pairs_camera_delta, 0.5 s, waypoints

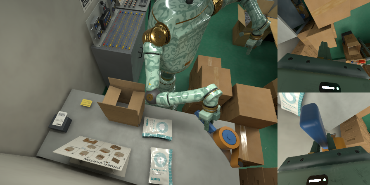R 369 182 750, 19 85 49, 80 -42 42, 22. L 809 -293 1049, 18 64 74, 76 -57 31, 0. Base. Camera 1148, -2 -49 -87

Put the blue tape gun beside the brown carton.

R: position x=-41 y=-26 z=-62 rotation rx=+3.0 ry=+6.3 rz=-10.8 grip=-22 | L: position x=+0 y=-1 z=+0 | base forward=+0 left=+0 turn_left=+0.0
